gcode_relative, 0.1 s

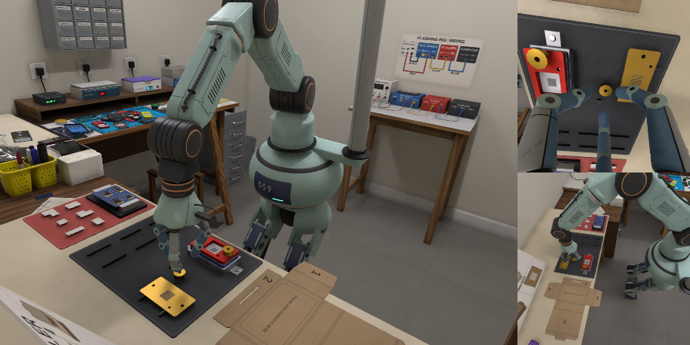R 540 106 57, 0 0 -100, 92 -40 0, 41, tips 0 -29 147, 25 14 147, -24 15 146. Base. Camera 929 559 514, -75 -52 -41, -59 80 6

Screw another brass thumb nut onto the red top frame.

G91 G1 X1.2 Y-0.7 Z-2.7 A0.0 B0.0 C4.0 S41.5
